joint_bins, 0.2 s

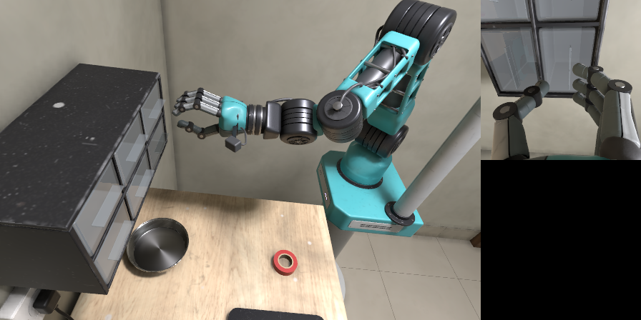R joints -46 24 108 52 -25 29, 582 263 366, 100 1 -5, 5 4 100, 26, tips 0 -21 121, 19 20 123, 0 20 123, -19 20 123. Camera 477 708 679, -3 -73 -68, -99 -5 10

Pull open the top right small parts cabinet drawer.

130 137 120 133 120 137 64 128 128 128 128 128 128 128 128 128 128 128 128
